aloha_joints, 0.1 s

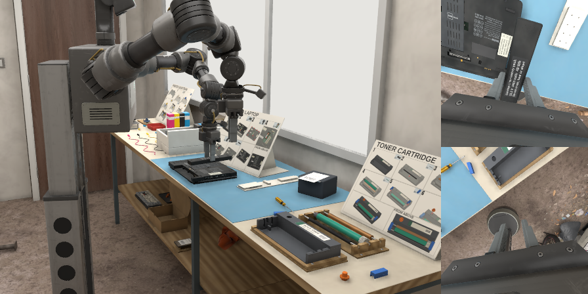R joints 126 41 -122 123 -70 19 -12, 450 -291 1142, 0 0 -100, 0 -100 0, 30. L joints 93 40 -120 118 -63 -11 8, 430 281 927, 1 0 -100, 40 -92 0, 40. Torso joints 835. Base. Camera 259 -1688 1457, 11 97 -24, 99 -11 0
[1.617, 0.696, -2.099, 2.057, -1.107, -0.199, 0.148, 0.36, 2.207, 0.711, -2.123, 2.141, -1.224, 0.335, -0.214, 0.28, 0.835, 0.000, 0.000, 0.000]

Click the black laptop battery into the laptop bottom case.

[1.627, 0.761, -2.122, 2.085, -1.096, -0.212, -0.201, 0.27, 2.207, 0.712, -2.122, 2.142, -1.224, 0.335, -0.213, 0.28, 0.836, 0.000, 0.000, 0.000]
